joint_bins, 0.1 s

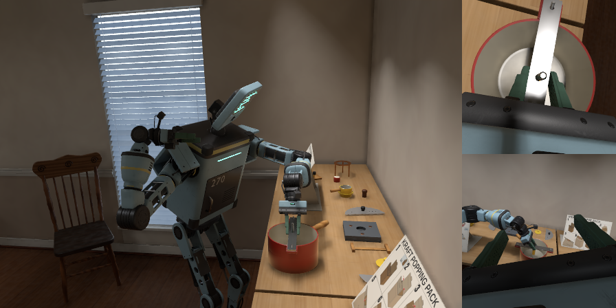R joints 59 63 50 140 -70 87 9, 254 -320 525, 81 58 -7, 57 -74 35, 110. L joints 100 8 -84 80 -108 58 13, 561 -117 133, 29 -50 -81, -87 -49 -1, 32. Torso joints 466. Base. Camera 1271 -1265 838, -64 72 -27, 76 65 -5

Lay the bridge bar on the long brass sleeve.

128 128 128 128 128 128 128 255 127 128 129 128 129 127 127 134 128 128 128 128
